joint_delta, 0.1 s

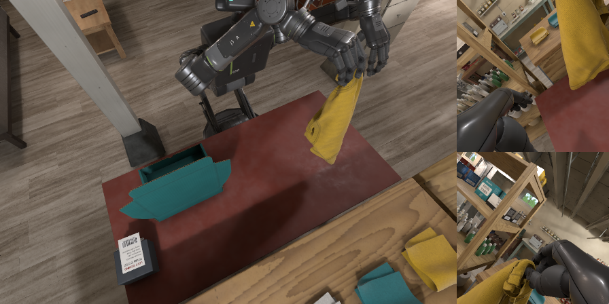R joints 132 15 -64 64 70 -70 29, 617 -7 533, 52 24 -82, 74 35 57, 0, tips 24 57 119, 21 72 125, 6 44 123, -12 55 122, -27 57 110. L joints 135 46 -75 93 90 -103 47, 489 230 382, 0 0 -100, -100 0 0, 96, tips 15 12 123, 21 -106 124, 4 -106 125, -13 -107 122, -28 -104 102. Torso joints 178. Base. Camera 878 -420 932, -45 18 -88, 44 90 -5

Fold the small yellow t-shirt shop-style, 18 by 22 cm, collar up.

Rt496519488i500484496m499493496r500500500l500500500 B500500500
